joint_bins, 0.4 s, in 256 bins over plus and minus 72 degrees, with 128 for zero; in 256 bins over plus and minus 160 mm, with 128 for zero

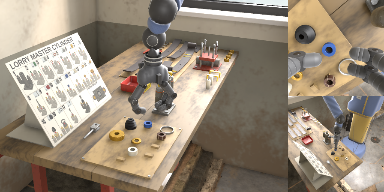R joints 111 14 -127 98 -57 16 -36, 772 -17 63, 0 -2 -100, -88 -47 1, 42, tips 0 -35 160, 15 30 160, -15 31 160. Torso joints 685. Base. Camera 775 1106 629, 2 -91 -41, -100 -3 2

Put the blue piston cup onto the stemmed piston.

127 125 127 125 130 129 119 67 128 129 128 128 128 129 128 129 128 128 128 128 128
